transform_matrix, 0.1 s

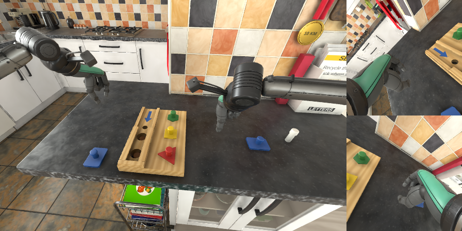R 473 -191 94, 1 0 -100, 93 -38 0, 18, tips 15 24 124, 15 70 125, 7 44 74, -10 40 66, -21 39 59. L 599 204 136, 1 1 -100, -94 34 -1, 17, tips 15 -24 124, 15 -69 125, 7 -43 74, -10 -41 66, -21 -39 59. Base. Camera 140 -8 415, 77 -7 -64, -9 -100 1
right matrix: 0.378 0.926 0.006 0.473 0.926 -0.378 0.003 -0.191 0.005 0.004 -1.000 0.094; gripper: 0.018; thumb: 0.015 0.024 0.124; index: 0.015 0.070 0.125; middle: 0.007 0.044 0.074; ring: -0.010 0.040 0.066; little: -0.021 0.039 0.059
left matrix: -0.336 -0.942 0.008 0.599 -0.942 0.336 0.005 0.204 -0.008 -0.006 -1.000 0.136; gripper: 0.017; thumb: 0.015 -0.024 0.124; index: 0.015 -0.069 0.125; middle: 0.007 -0.043 0.074; ring: -0.010 -0.041 0.066; little: -0.021 -0.039 0.059
base: 0.000 0.000 0.000

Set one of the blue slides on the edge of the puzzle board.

right matrix: 0.525 0.851 0.004 0.470 0.851 -0.525 -0.006 -0.223 -0.003 0.007 -1.000 0.092; index: 0.015 0.069 0.125; middle: 0.007 0.043 0.074; ring: -0.010 0.040 0.065; little: -0.021 0.039 0.060
left index: 0.016 -0.069 0.125
